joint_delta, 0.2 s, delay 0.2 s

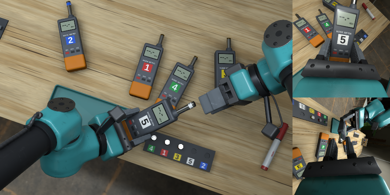R joints -7 44 69 33 90 160, 643 -106 208, -39 74 -55, -20 51 83, 25. L joints -7 33 109 81 28 -130, 590 43 124, 42 -74 -52, -87 -50 1, 55. Camera 491 11 920, 21 2 -98, 11 -99 0

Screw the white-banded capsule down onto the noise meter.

R491472565471417125500 L446513451154391924490
